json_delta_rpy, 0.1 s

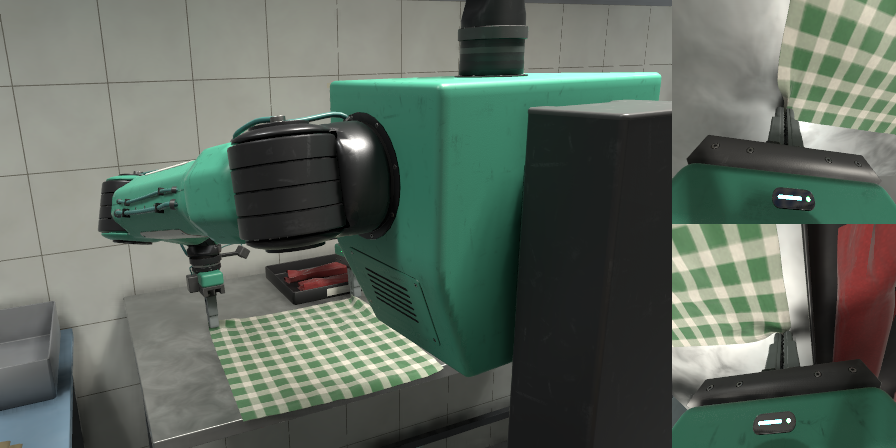R 691 -200 19, -15 1 -99, 99 -8 -15, 2. L 721 157 19, -13 0 -99, -99 8 13, 3. Base. Camera -440 480 567, 84 -47 -27, -49 -87 -3

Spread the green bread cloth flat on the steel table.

{"right": {"position": {"x": -0.3, "y": -0.3, "z": 0.2}, "grip": 0.20}, "left": {"position": {"x": 0.2, "y": 0.4, "z": 0.2}, "grip": 0.20}}
